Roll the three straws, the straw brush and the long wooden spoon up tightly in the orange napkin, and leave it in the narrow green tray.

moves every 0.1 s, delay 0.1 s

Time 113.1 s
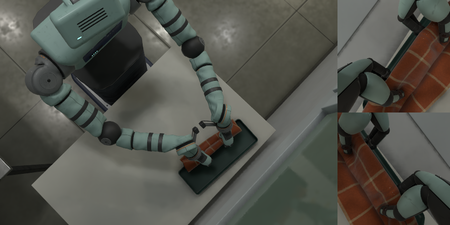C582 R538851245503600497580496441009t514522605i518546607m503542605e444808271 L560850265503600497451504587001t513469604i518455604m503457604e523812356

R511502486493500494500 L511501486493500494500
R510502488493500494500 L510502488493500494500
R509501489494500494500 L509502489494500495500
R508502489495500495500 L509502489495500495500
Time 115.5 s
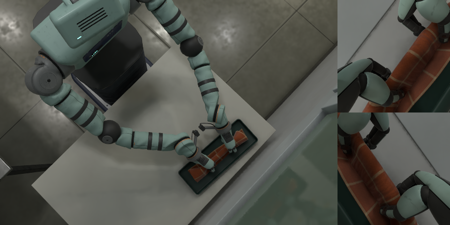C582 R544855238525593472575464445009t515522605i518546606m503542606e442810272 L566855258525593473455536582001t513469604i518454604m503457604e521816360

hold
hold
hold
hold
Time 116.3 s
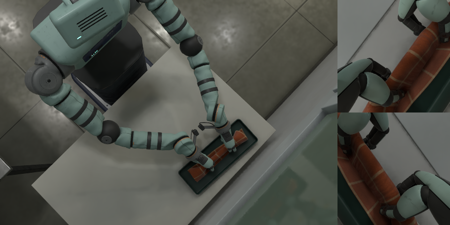C582 R544855238525593472575463445009t515522605i518546606m503542606e442811272 L566855258525593472455536582001t513469604i518455604m503457604e521816360

hold
hold
hold
hold
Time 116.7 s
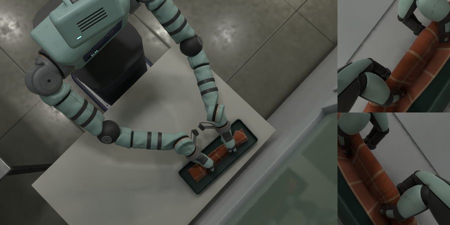C582 R544855239525593472575463445009t515522605i518546606m503542606e442811272 L566855258525593472455536582001t513469604i518455604m503457604e521816360

Rt498508498i500495498m500500499 Lt500499500i500499500m500498501
R499499500t498499499i501508500m500512501 L499499500t499509501i500489502m500488502
R500499500501500501500t498489499i500521500m500523501 L500499500501500501500t499520501i500478501m500478501
R500498500502500502500t499485499i500523499m500524500 L500498500502500502500t500522500i500477500m500477500
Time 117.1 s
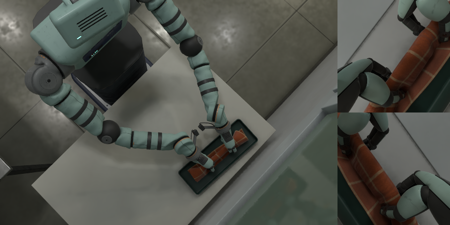C582 R544856238524593473575464445019t513520605i518552607m503552606e442811272 L566855258524593473455536582019t513477605i518444606m503446606e521815359

R499497499502499502500t499486500i500520498 L500497500502500502500t500516500m500483499
R500497499503499502500t500490500m500511499 L500498500502500502500t500511500
R500498499502500502500t499492500 L500498499502500502500t500509500m500496500
R499498500501500502500t499494500i500501500 L500497500502500501500
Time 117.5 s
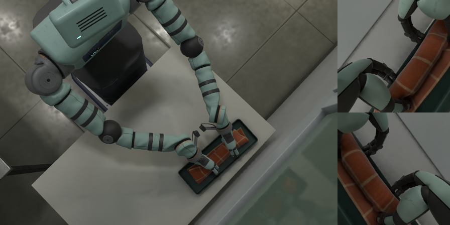C582 R544855238521595476577469444050t513508604i518572605m503571605e444808272 L566855257521595476454531583049t513491605i518429605m503429605e522813357

R499497500501500501500m500501500 Lt499507499
L499497501
R499496501t500497499 L499496501
R498494501t500498499 L499495501t499501500
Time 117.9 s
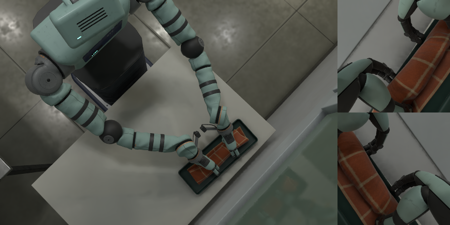C582 R545855238520595477577470444055t512504604i518572605m503572605e444808272 L567854257521595477454530583056t512497604i518429605m503429605e522812357

R496488503t500501500 L497488503t500497501
R495481505t500503500 L495481505t500496501
R494479506 L494479506
R493479506 L494478507500500501500
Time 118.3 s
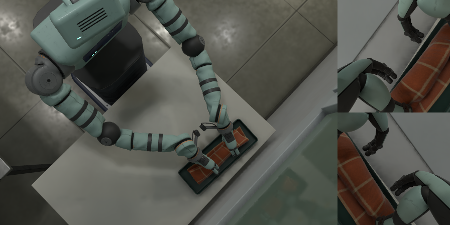C582 R543849239521595477577470444053t512505604i518572605m503572605e442809270 L566849259521595477454531583053t512495605i518429605m503429605e523813359

R490480506500501500500 L494480510
R486481508502502501500 L493481514501498501500
R475481512504503503500 L489481524503495504500
R464482515505504504500e479514494 L485482535505492506500
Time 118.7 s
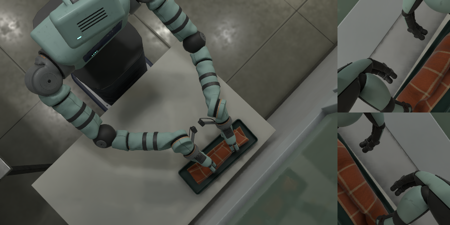C582 R536840243518596479576473441052t513506604i518572605m503572605e436813267 L562840266519596479450527582052t512494605i518429605m503429605e524817365

R458482517507505504500e478515496 L484481542505491506500
R456482517508506505500 L483481544505490507500
R457482517507506505500 L484482543506490507500e494512514
R460484515506505505500 L485484540506491507500
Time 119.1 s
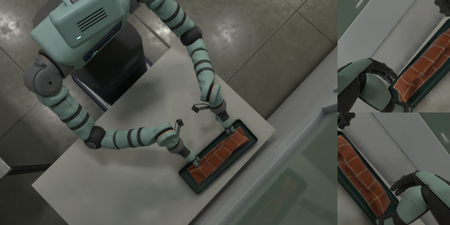C582 R520834249512598487573483434052t513506604i518572605m503572605e428819267 L555833282512598487438518576052t512494605i518429605m503429605e522823372

R469488512505504504500 L489487531504493505500
R479491508504503503500 L492491520503496503500
R490495504 L496496510503498502500
R497498502 L498498503
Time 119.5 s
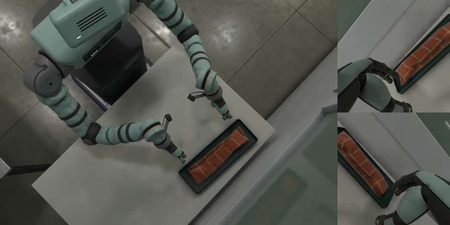C582 R507829254507600494570490429052t513506604i518572605m503572605e423825271 L551829295507600493430509571052t512494605i518429605m503429605e519827375

hold
hold
hold
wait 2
R500499502
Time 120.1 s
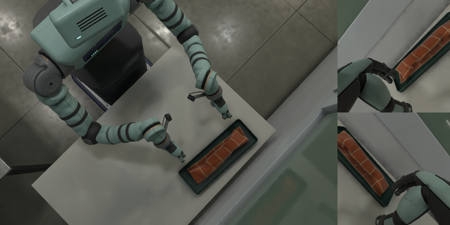C582 R507829254507600494570491429052t513506604i518572605m503572605e424825271 L551829295506600494430509571052t512494605i518429605m503429605e518827375

hold
hold
hold
R510502496501499501500 L503502491500502500500
R522507492501497502500 L508507479501505501500
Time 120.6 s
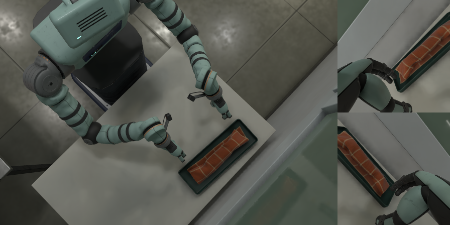C582 R508829254507600494570491429052t513506604i518572605m503572605e424825272 L551829295506600494430509571052t512494605i518429605m503429605e518827375

R531512488502496502500 L511512469502507502500
R537514486502495502500 L513514463502508502500
R539514485502495502500 L514514461501509501500
R540514485502495501500 L514513461501509501500
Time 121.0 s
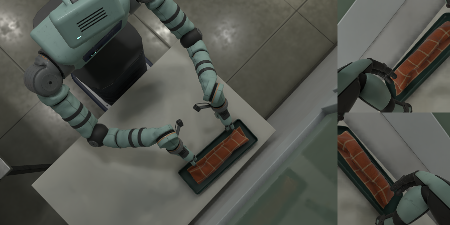C582 R521835249503600497574496433052t513506604i518572605m503572605e432817269 L556834282503600497437504578052t512494605i518429605m503429605e522820368

R539514485502495501500 L513513463501509502500
R534514487501495501500 L512513466501508501500
R523513491500496500500 L509513475500506500500
R513513494500498500500 L505513485500503500500
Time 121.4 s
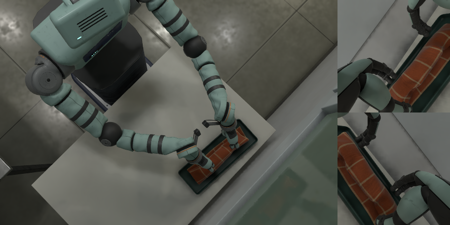C582 R539843242499600500579501439052t513506604i518572605m503572605e448802271 L563842264500600500449500586052t512494605i518429605m503429605e524805352

R505513498 L501513493
R500513500 L499513499
R497510503 L497509503
R495505506500500499500 L494503506
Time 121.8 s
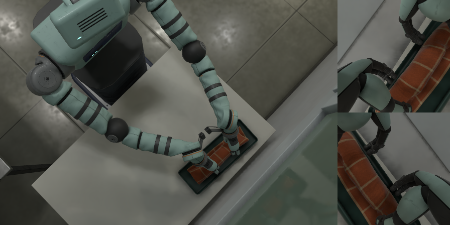C582 R542850241499600500580501440052t513506604i518572605m503572605e451800273 L564849261500600500450500587052t512494605i518429605m503429605e523804349

R493501507 L493499508500501500500
R492498508 L493498508
R492498508 L493498508
R492498508 L493498509
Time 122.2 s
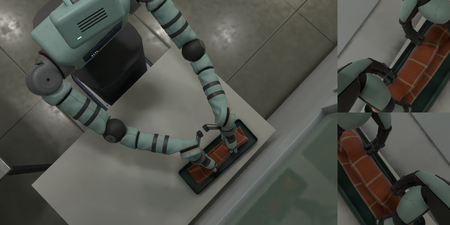C582 R540851244500600500580500440052t513506604i518572605m503572605e448804273 L562849263500600500451500587052t512494605i518429605m503429605e523807352

R492498508 L493499509
R492498508e494505497 L493498508
R492498508 L493498507
R493499507 L493499507
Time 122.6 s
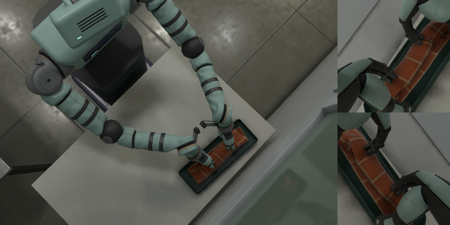C582 R537851247500600500580500440052t513506604i518572605m503572605e444808272 L559849266500600500451500587052t512494605i518429605m503429605e523812356

R495499505 L495499505
hold
R499498501
hold
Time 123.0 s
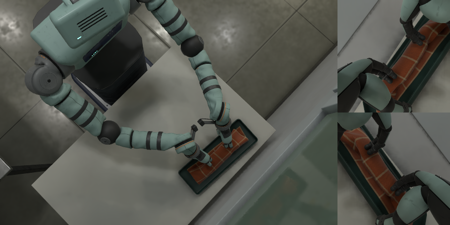C582 R535851249500600500580500440052t513506604i518572605m503572605e442810271 L557850268500600500451500587052t512494605i518429605m503429605e522814358

R499497500 L499497500
R502492497 L502493497
R505487494 L506490493
R509490490 L509492489
R511496486 L511497487
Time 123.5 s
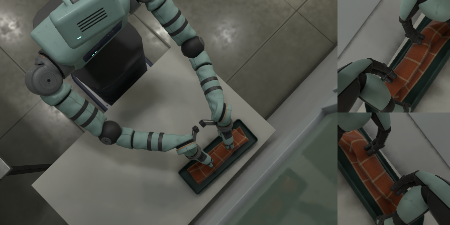C582 R537848247500600500580501440052t513506604i518572605m503572605e444808271 L559848266500600500451500587052t512494605i518429605m503429605e523811356

R510500488 L510500489
R507502491 L507502492
R503504495 L503504496
R499505500 L500505500
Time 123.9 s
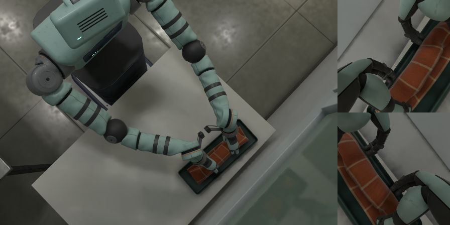C582 R542849242499600501580501440052t513506604i518572605m503572605e450800272 L564848261500600500451500587052t512494605i518429605m503429605e523804349

R498506502 L498505502
R498507501 L498506502
hold
L498499501
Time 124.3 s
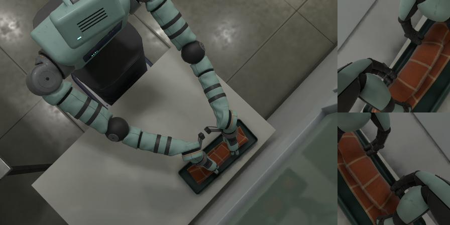C582 R542853241500600500580501440052t513506604i518572605m503572605e451800274 L564852261500600500451500587052t512494605i518429605m503429605e522804348

hold
R497498502
hold
hold
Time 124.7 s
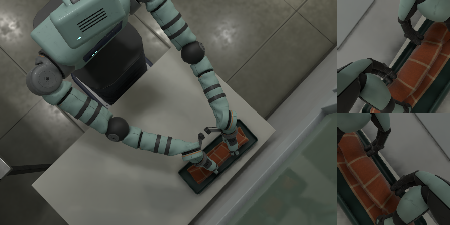C582 R542853241500600500580501440052t513506604i518572605m503572605e451800274 L564852261500600500451500587052t512494605i518429605m503429605e522804348

R498498501
hold
R497498502501500501500 L498498503501500501500
R495498505502500502500 L496498505502500502500
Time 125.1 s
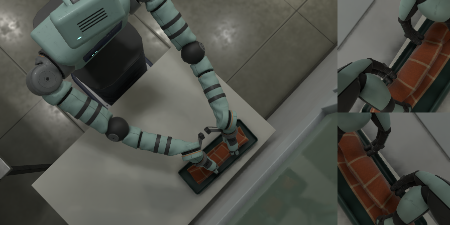C582 R542853241499600501580501440052t513506604i518572605m503572605e452800274 L564852261500600500451500587052t512494605i518429605m503429605e522803348

R494498507503500503500 L494498506503500503500
R493497506504500504500 L494498507504500503500
R493496506504500504500 L493497507504500503500
R493496507504500503500 L494496507504500503500
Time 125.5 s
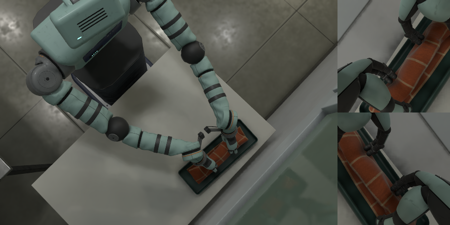C582 R540853243495600505580507440052t513506604i518572605m503572605e452800274 L562852263496600504451494587052t512494605i518429605m503429605e522804348

R494497506503500502500 L495496506503500503500
hold
Ri499500500
hold
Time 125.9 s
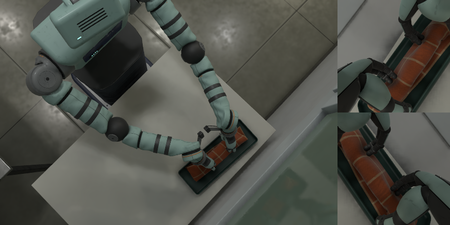C582 R538852245492599509580512441052t513506604i518572605m503572605e451800274 L560852264492599508451489587052t512494605i518429605m503429605e522804348

hold
hold
hold
R497498501 L498498502
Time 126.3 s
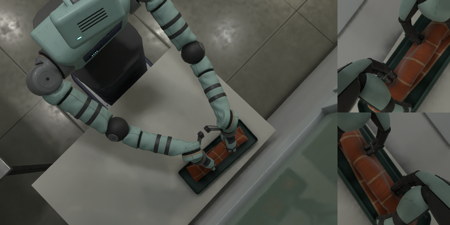C582 R539852245492599509580512441052t513507604i517572605m503572605e451800274 L560852264492599508451489587052t512494605i518429605m503429605e522803348

Ri501500500
hold
hold
Ri500499500
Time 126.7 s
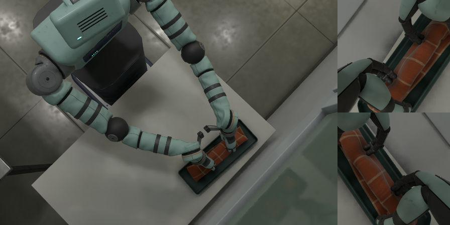C582 R538853245492599509580512441052t513507604i518572605m503572605e451801274 L560852265492599508451489587052t512494605i518429605m503429605e522804349

R497497503 L497498502
R495495505 L496496505
R494495505 L495495507
R493495506 L494496507
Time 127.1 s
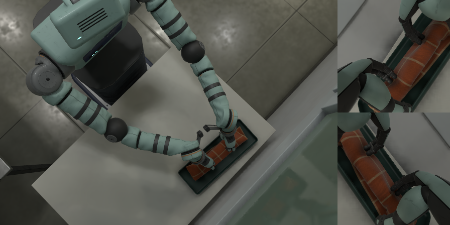C582 R537852246492599509580512441052t513507604i518572605m503572605e450802273 L560851266492599508451489587052t512494605i518429605m503429605e522805350

R493496506 L494497506
R494496506 L494497506
R495497505 L495497505
hold
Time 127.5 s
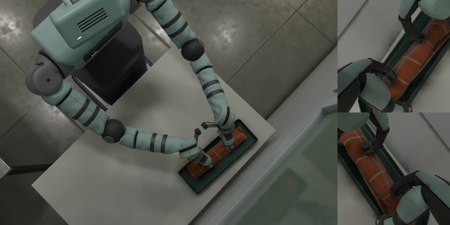C582 R535851248492599509580512441052t513507604i518572605m503572605e447805272 L558850268492599508451489587052t512494605i518429605m503429605e522809353

hold
hold
hold
hold
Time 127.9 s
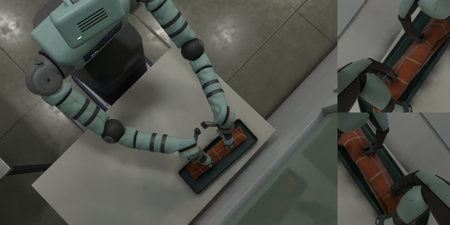C582 R535851248492599509580512441052t513507604i518572605m503572605e447806272 L557851268492599508451489587052t512494605i518429605m503429605e522809353

R499498501
hold
hold
R499488501 L499487501
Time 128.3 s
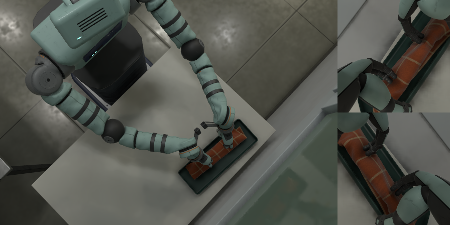C582 R535851248492599509580512441052t513507604i518571605m503572605e447806272 L557851268492599508451489587052t512494605i518429605m503429605e522809353

R498477502 L499477502
R492474502499501499500 L498475508499498499500
R483476503498502498500e486508491 L497476517498495498500e506508515
R470477505496504496500 L496476530496492496500
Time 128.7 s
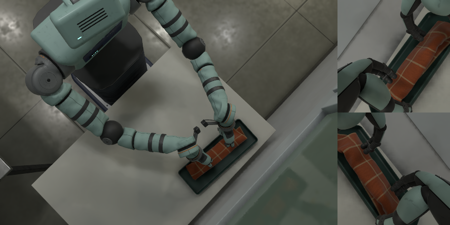C582 R533842249493599508579510440052t513507604i518571605m503572605e445806271 L557842270493600507449490586052t512494605i518429605m503429605e523809355

R459477506494507495500 L495478541494489494500
R454478506493508494500 L494479545493488494500
R456480506493507494500 L494480544494489494500
R466485505495505496500 L496484535496491495500
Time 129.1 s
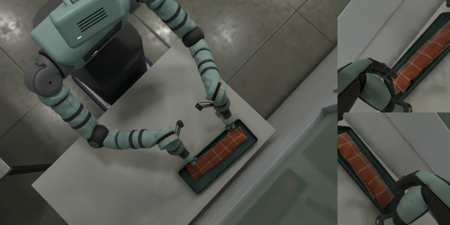C582 R516833251503600499573497432052t513507604i518571605m503572605e431817268 L555833287502600497436504577052t512494605i518429605m503429605e524820370

R477489503496504498500 L498490523497493497500
R488494501 L499495512
R496498501
R499499501
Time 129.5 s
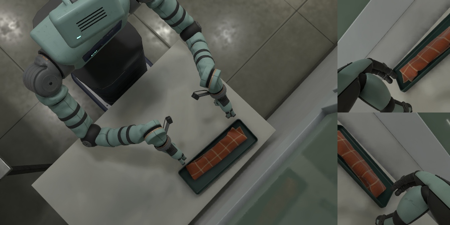C582 R508829252506600494570491429052t513507604i518571605m503572605e424823269 L555829296506600493430509571052t512494605i518429605m503429605e522826378

hold
hold
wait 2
L500498499
hold
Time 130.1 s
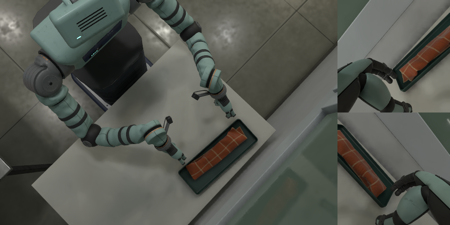C582 R508829252506600494570492429052t513507604i518571605m503572605e424823269 L555829295506600493430509571052t512494605i518429605m503429605e522825377

hold
L499499501
hold
hold
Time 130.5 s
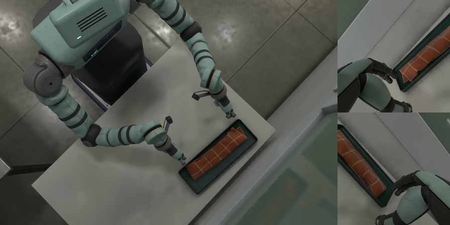C582 R508829252506600494570492429052t513507604i518571605m503572605e424823269 L555829295506600493430509571052t512494605i518429605m503429605e522825377

hold
hold
hold
hold
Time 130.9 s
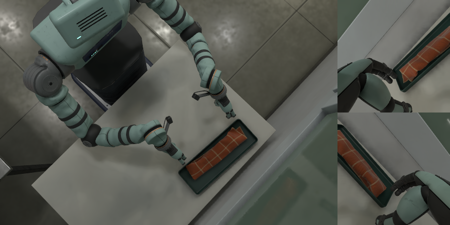C582 R508829252506600494570492429052t513507604i518571605m503572605e424823269 L555829295506600493430509571052t512494605i518429605m503429605e522825377

done
